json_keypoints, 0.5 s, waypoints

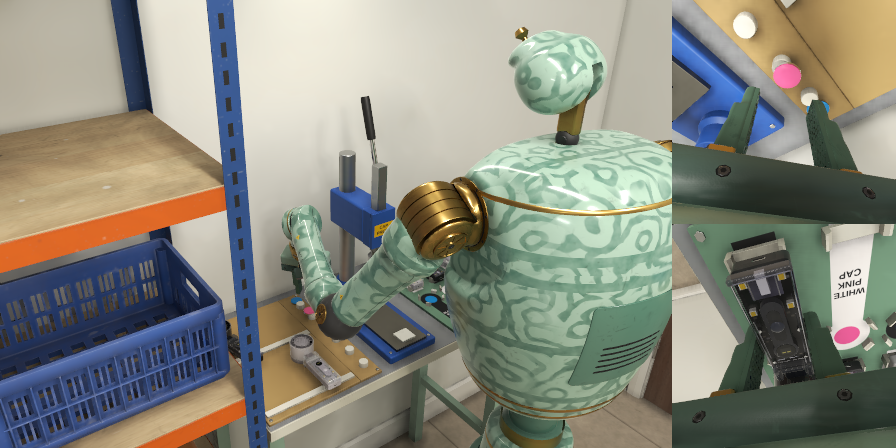R 403 -189 39, 25 6 -97, -19 98 1, 35. L 503 293 71, 14 -11 -98, 66 75 1, 42. Base. Camera -699 732 930, 81 -35 -47, -39 -92 0
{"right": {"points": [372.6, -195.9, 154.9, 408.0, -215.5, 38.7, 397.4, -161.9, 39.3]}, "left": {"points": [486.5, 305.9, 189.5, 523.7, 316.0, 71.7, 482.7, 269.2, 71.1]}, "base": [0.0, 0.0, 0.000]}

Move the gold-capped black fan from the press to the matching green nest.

{"right": {"points": [373.5, -202.6, 154.4, 409.2, -220.3, 38.6, 400.2, -172.6, 38.7]}, "left": {"points": [495.9, 301.2, 189.7, 531.4, 315.3, 71.8, 495.7, 264.3, 71.4]}, "base": [-0.1, 0.0, 0.000]}
